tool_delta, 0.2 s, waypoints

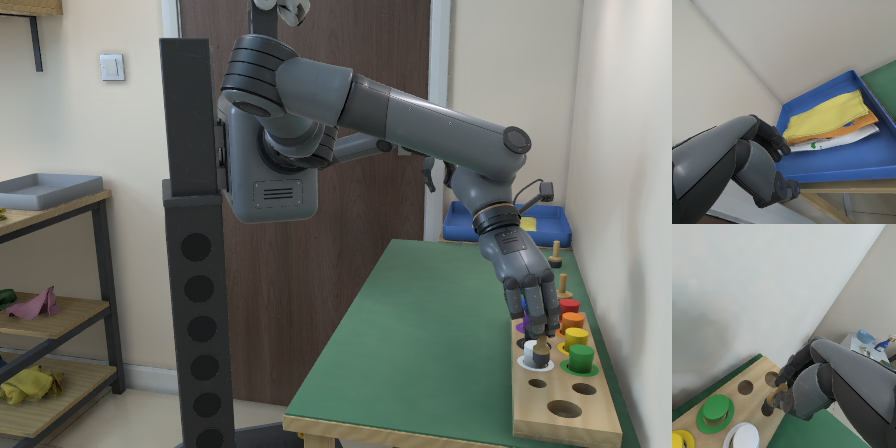R 272 349 767, 23 97 -5, 1 -5 -100, 4, tips 17 36 123, 25 59 124, 6 55 124, -14 43 57. L 289 344 1679, 16 99 4, -96 17 -22, 37, tips 17 -20 124, 26 -73 125, 6 -73 125, -15 -73 121. Base. Camera 1220, 0 26 97, 100 1 0

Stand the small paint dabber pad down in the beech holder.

R496501513500500500496t501507498i500496499m500498500r500500500 L500500500500500500501t500500500i500500500m500500500r500500500
